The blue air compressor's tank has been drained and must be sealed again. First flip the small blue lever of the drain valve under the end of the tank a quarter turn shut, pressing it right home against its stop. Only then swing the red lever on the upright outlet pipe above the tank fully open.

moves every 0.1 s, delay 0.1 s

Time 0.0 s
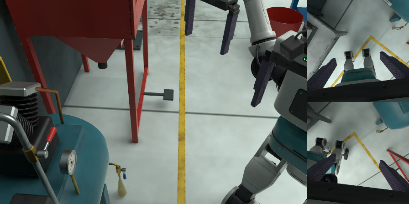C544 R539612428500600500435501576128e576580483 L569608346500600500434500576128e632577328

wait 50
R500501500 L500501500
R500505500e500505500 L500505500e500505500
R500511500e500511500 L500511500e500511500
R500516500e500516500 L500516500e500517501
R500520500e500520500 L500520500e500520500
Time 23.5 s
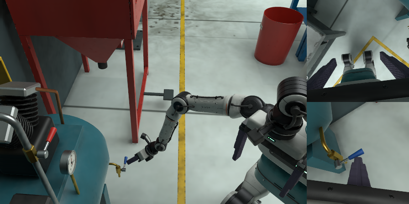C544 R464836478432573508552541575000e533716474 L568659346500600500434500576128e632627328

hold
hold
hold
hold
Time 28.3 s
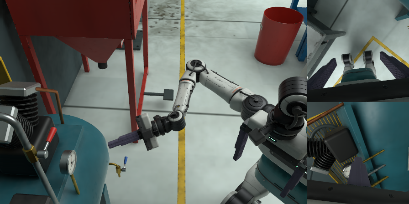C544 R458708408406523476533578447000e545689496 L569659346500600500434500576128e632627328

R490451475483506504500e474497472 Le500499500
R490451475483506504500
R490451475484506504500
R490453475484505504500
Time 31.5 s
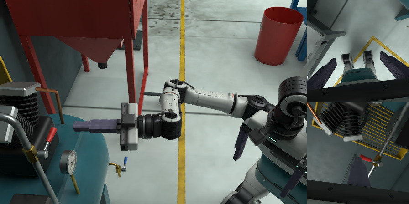C544 R446647377400496495504525403000e520679449 L569659346500600500434500576128e632627328

hold
hold
hold
hold
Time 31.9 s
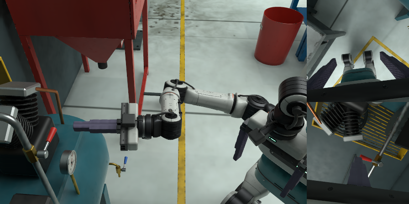C544 R446647377400496495504525403000e520679449 L569659346500600500434500576128e632627328

hold
hold
hold
hold
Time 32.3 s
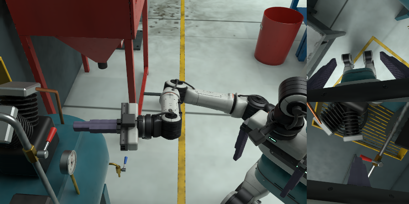C544 R446647377400496495504525403000e520679449 L569659346500600500434500576128e632627328

hold
hold
R496489494496501501500
R491478489492503501500
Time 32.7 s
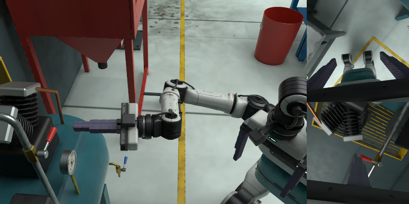C544 R446647377400496495504525403000e520679449 L569659346500600500434500576128e632627328

R484477488491503501500
R476481491493502502500
R472490495496501502500
R474498498
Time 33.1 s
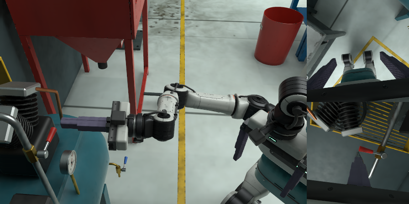C544 R438638372400494500499513401000e520675438 L569658346500600500434500576128e633627328

R480507501
R487514501
R493520500
R497524499
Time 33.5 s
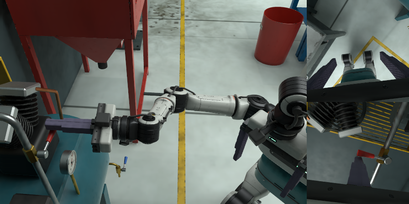C544 R429640372400493500499512401000e520676436 L569659346500600500434500576128e633627328

R498529495
R497530491
R497528486
R497526482
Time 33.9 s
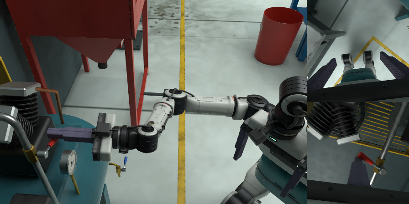C544 R429649371400492501499511401000e519681437 L569658346500600500434500576128e633627328

R497521478
R497517476
R497512477
R498509479
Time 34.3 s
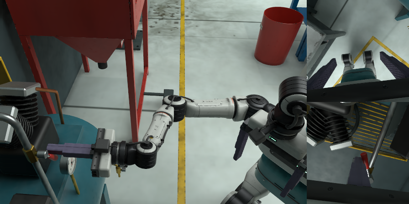C544 R428658364400493501498512401000e519684431 L569658346500600500434500576128e632627328

R498506482
R499504485
R499502490
hold
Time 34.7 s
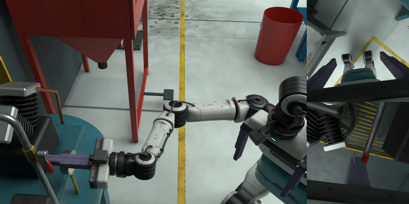C544 R427660358400493501498512401000e520684425 L569658346500600500434500576128e632627328

R500501496
hold
R501501497
R508501501
R517502505
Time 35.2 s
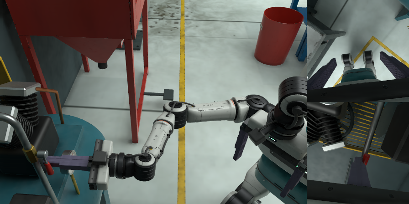C544 R428660357400493501498512401000e520684424 L569659346500600500434500576128e632627328

R527501505e498499513
R533502503500500500540e499499512
R539501500500500500540
R540501499500501499540
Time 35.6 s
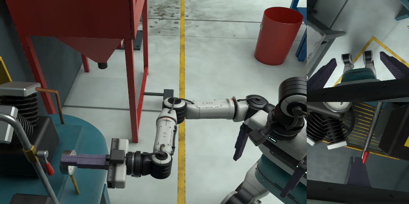C544 R441661359400493500500512401000e519685430 L569659346500600500434500576128e632627328

R536501498500501499540
R528501498500501500540
R515501499500501500540
R505500500500500500540
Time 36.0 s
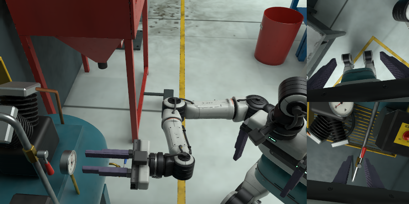C544 R455661358400493500499512401047e519685431 L569659346500600500435500576128e632627329

R501500500500500500540
R500500500500500500540
R500500500500500500533
hold
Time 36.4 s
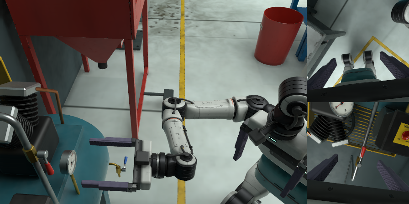C544 R455661358400493500499512401126e519685431 L569659346500600500434500576128e632627329

hold
hold
hold
hold
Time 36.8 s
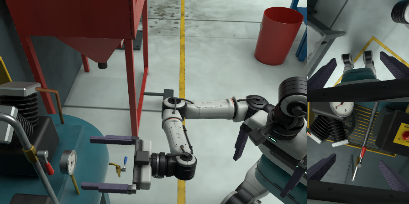C544 R455661358400493500499512401128e519685431 L569658346500600500434500576128e632627329

hold
hold
hold
hold
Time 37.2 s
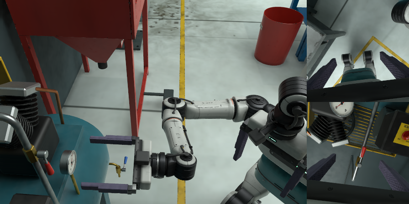C544 R455661358400493500499512401128e519685431 L569659346500600500434500576128e632627329

done
